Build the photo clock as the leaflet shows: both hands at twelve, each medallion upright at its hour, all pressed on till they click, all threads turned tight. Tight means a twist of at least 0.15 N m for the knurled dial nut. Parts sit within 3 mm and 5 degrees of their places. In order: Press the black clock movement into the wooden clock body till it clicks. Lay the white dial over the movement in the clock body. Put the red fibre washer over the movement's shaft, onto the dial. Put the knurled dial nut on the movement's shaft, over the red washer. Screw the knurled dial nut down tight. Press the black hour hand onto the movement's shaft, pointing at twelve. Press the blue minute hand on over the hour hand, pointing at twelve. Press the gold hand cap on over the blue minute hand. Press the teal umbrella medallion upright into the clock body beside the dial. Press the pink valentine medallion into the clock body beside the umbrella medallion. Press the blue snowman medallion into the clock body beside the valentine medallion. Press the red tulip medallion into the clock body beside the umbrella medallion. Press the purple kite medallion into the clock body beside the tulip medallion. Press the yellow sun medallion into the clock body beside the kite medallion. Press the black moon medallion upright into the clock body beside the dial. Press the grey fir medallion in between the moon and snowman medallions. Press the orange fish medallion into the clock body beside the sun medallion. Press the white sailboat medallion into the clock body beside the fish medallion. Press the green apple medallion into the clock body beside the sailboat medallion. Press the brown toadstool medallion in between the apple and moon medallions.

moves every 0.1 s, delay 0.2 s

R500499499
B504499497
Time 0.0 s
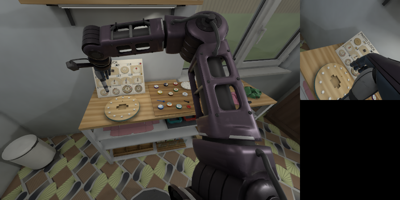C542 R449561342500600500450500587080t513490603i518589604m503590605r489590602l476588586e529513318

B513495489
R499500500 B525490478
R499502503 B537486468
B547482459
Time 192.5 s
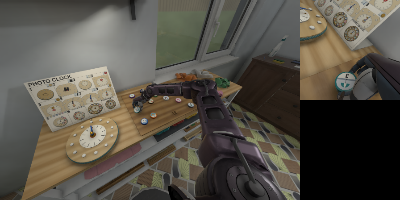C542 R476628366486595472413502549025t513513604i513563605m506538553r491536547l482535543e550565326

R499506501479490511500
R499505500483492508500
R500502499490495505500
R500500498
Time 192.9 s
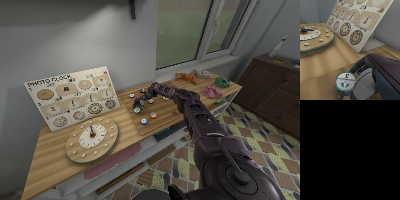C542 R476630366478580444407500536025t513513604i513563605m506538553r491536547l482535543e534576326

hold
R501499498500500499500
R500499499
hold
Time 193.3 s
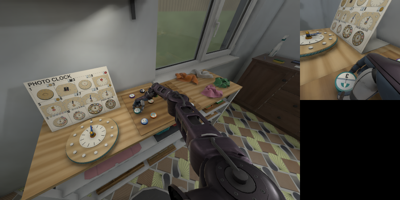C542 R476630366478578441406500535025t513513604i513563605m506538553r491536547l482535543e529577326

hold
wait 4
R500500499
hold
hold
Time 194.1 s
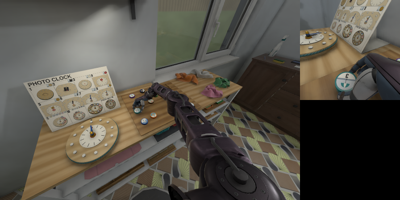C542 R477630366478578441406500535025t513513604i513563605m506538553r491536547l482535543e528577326

hold
R500501498
R500503498500501500500
R500504499
R500503499
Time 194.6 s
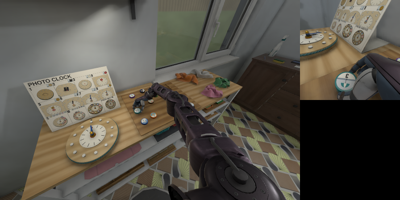C542 R477631366478578441406500535025t513513604i513563605m506538553r491536547l482535543e528578326

R500502498
R500501498
hold
hold
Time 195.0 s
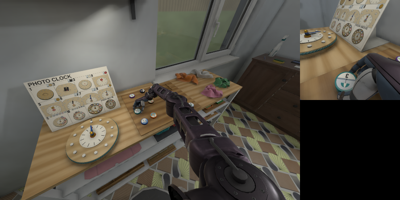C542 R477632366478578441407500536025t513513604i513563605m506538553r491536547l482535543e527579326

R500500498t501516497i502483496
Rt500505499i500494499
R500499499t500499500i500501500
R500497499t500497500i500503500
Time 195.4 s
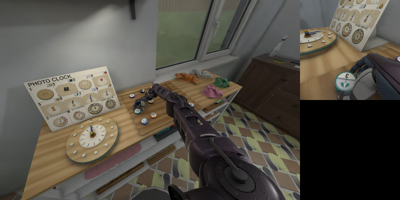C542 R477632366478578441406500535026t513512604i513563605m506538553r491536547l482535543e528578326

R499490499503501499500t500496500i500505500
R499483499506503498500t500493500i500509500m500499504r500500501l500500501
R501483498508511496500t500495500m500500505r500498505l500498504
R501488496509519495500i500504500m500500505r500499504l500499504e555478498
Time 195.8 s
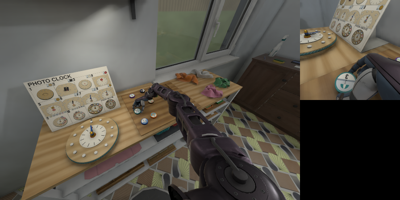C542 R477629366478580444407500537034t513507604i513569605m506538554r491536547l482535543e535576326

R501492496510524494500t499500500m500500505l500499502e549474496
R501494496509525494500r500500502l501500501
R500495496509525494500t500501500m500499503l501500501
R499496496508524494500
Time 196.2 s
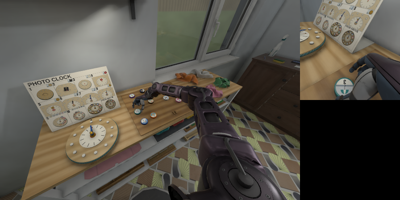C542 R477626366472588462421501562038t512505604i513573605m506537560r491534552l482533547e553566326

R499496496506521494500m500500501r500500502l500500501
R499496497504518495500l500500501
R500497497503516495500r500500502l500500501
R499497497503516495500l500500501
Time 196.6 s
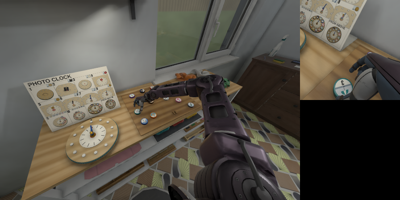C542 R477625366470593478442501581037t513505604i513573605m506537562r491534554l482533548e554552326

R499497498504517494500l500500501e505510499
R499497499504522491500
R499495499505532487500
R497494498504540484500
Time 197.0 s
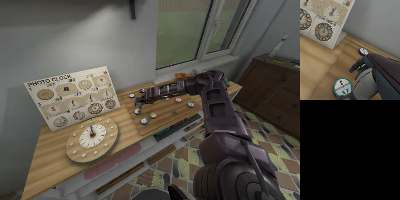C542 R477624365474596488463501593037t513505604i513573605m506537562r491534555l482533549e554553326

R496493498502543483500
R497495497500538484500e446487507
R498496498499529487500e450480503
R499496499499519491500e464481500
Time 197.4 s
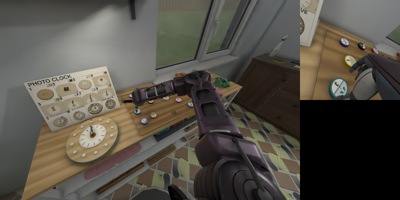C542 R477623365492600500515501599037t513505604i513573605m506537562r491534555l482533549e538552329

hold
hold
hold
hold
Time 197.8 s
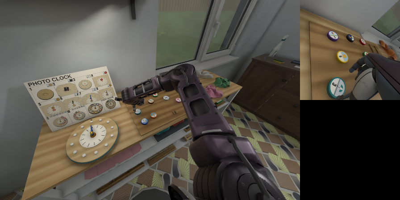C542 R477622365500600500531500595037t513505604i513573605m506537562r491534555l482533549e529547329

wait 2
Rt500499500i500501500m500500501
Rt500496501i501505501m499500510
Rt500491500i504510500m498509527
Rt500487499i505511499m499533539
Rt500488498i506510498m500550531
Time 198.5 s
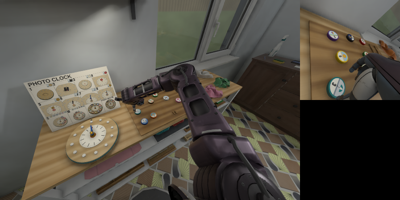C542 R477622365500600500531500595041t513503605i513577606m505536568r491534555l482533549e529547329

Rm501540515
Rm502524502
Rt500499500m501509500
hold
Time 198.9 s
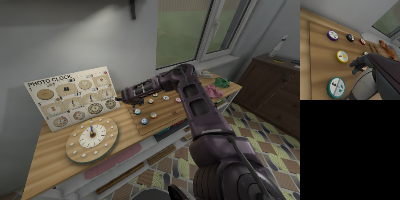C542 R477622365500600500531500595080t513490603i520588604m505583605r491534555l482533549e529547329

Rt500504501i500498501m500497500
R501501498t500510501i500490501m500488500
R502504497i500491501
R502504497t500507500m500495500
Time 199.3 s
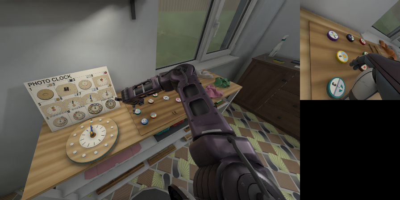C542 R477622365500600500531500595080t513491604i520588604m505587605r491534555l482533549e529547329

Rt500503500i500498500m500499500
Rt500512501i500494501m500494500r500500499
Rt500502500i500498500m500499500r500500501
hold
